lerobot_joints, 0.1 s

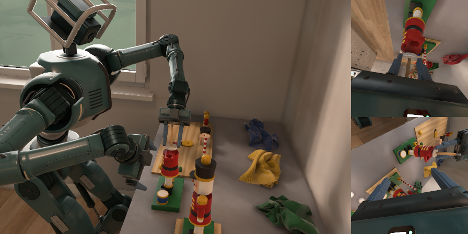R joints 132 100 -126 126 -63 65 -145, 356 -284 978, 26 63 -73, 10 73 67, 110. L joints 108 22 -112 107 117 -32 -21, 404 -82 953, -1 -65 -76, 100 -1 -1, 38. Torso joints 345. Base. Camera 500 -1062 1501, -8 91 -41, 99 11 5
{"right_j1.pos": 131.9, "right_j2.pos": 99.9, "right_j3.pos": -125.9, "right_j4.pos": 125.9, "right_j5.pos": -63.4, "right_j6.pos": 65.3, "right_j7.pos": -144.8, "right_grip.pos": 100, "left_j1.pos": 108.0, "left_j2.pos": 22.3, "left_j3.pos": -112.2, "left_j4.pos": 106.6, "left_j5.pos": 116.7, "left_j6.pos": -32.3, "left_j7.pos": -20.6, "left_grip.pos": 35, "t1.pos": 345.5, "forward.pos": 0.0, "left.pos": 0.0, "turn_left.pos": 0.0}

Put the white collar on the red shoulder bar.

{"right_j1.pos": 131.9, "right_j2.pos": 99.9, "right_j3.pos": -125.9, "right_j4.pos": 125.8, "right_j5.pos": -63.4, "right_j6.pos": 65.3, "right_j7.pos": -144.9, "right_grip.pos": 100, "left_j1.pos": 107.5, "left_j2.pos": 22.2, "left_j3.pos": -112.8, "left_j4.pos": 106.7, "left_j5.pos": 115.7, "left_j6.pos": -31.5, "left_j7.pos": -20.3, "left_grip.pos": 27, "t1.pos": 345.5, "forward.pos": -0.1, "left.pos": 0.1, "turn_left.pos": 0.0}
